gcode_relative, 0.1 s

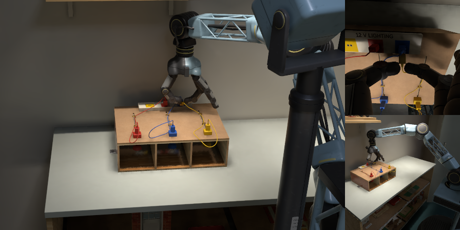R 837 201 146, -3 1 -100, -9 -100 0, 7, tips 0 -16 158, 30 109 169, 0 14 161, -30 109 169. Base. Camera -853 616 985, 87 -19 -45, -21 -98 2

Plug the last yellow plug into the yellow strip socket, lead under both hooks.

G91 G1 X1.0 Y-0.4 Z2.1 A0.0 B0.0 C0.0 S0.0
